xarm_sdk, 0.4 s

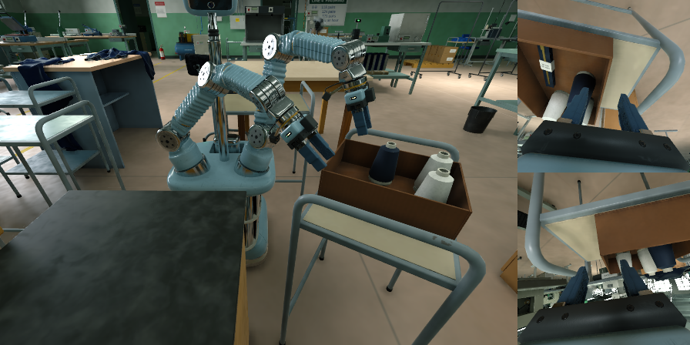R 494 350 66, 40 66 -64, -85 52 0, 59. L 319 516 83, 22 35 -91, -85 52 -1, 54. Camera 1024 185 359, -85 -1 -53, -1 100 0
right.set_servo_cartesian([493.8, 350.3, 66.3, 179.6, 50.5, -121.6])
right.set_gripper_position(530)
left.set_servo_cartesian([318.7, 516.5, 83.4, -179.7, 24.2, -121.4])
left.set_gripper_position(491)

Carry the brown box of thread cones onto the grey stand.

right.set_servo_cartesian([457.1, 290.8, 101.1, 179.6, 49.8, -121.6])
right.set_gripper_position(850)
left.set_servo_cartesian([286.6, 464.1, 113.9, -179.8, 23.9, -121.5])
left.set_gripper_position(847)
